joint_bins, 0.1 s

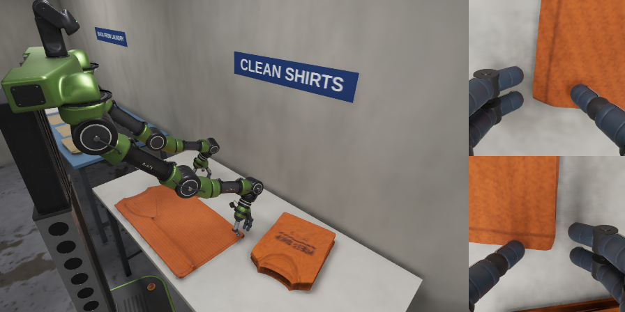R joints -2 38 36 -12 -111 -18, 593 -222 40, 0 0 -100, 94 34 0, 36, tips 0 -27 145, 12 26 146, -12 26 147. L joints 4 35 40 -14 -112 -21, 584 276 40, 0 0 -100, -96 28 0, 38, tips 0 28 145, 12 -27 146, -12 -27 147. Torso joints 733. Base. Camera 108 -1086 1017, 40 77 -50, 89 -46 -1

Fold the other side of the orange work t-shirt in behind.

128 128 128 128 128 128 74 128 128 128 128 128 128 128 128 128 128 128 128 128 128 128 78 128 128 128 128 128 128 128 128 128 128 128 128 128
